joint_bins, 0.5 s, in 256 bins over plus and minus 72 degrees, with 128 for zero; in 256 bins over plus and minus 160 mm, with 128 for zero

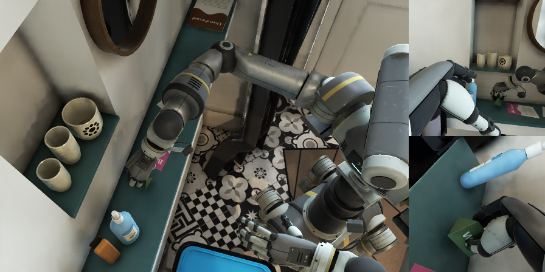R joints 107 59 -87 96 74 -64 2, 657 -298 57, 18 -29 -94, 86 52 0, 18, tips 12 24 104, 20 55 105, 5 54 105, -8 35 48, -18 34 43. L joints 77 31 -25 122 75 -72 65, 492 6 259, -3 -82 -58, -88 30 -38, 81, tips 13 10 103, 18 -89 104, 3 -89 105, -11 -90 102, -24 -88 86. Torso joints 260. Camera 696 116 954, -25 -42 -87, -86 51 0

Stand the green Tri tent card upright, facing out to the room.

131 118 125 130 110 108 170 12 128 128 128 128 128 128 128 128 128 127 129 127 128 129 128 128 128 128 128 128 128 128 255 128 128 128 128 128 128 128 128 128 128 128 128 128 128 128 128
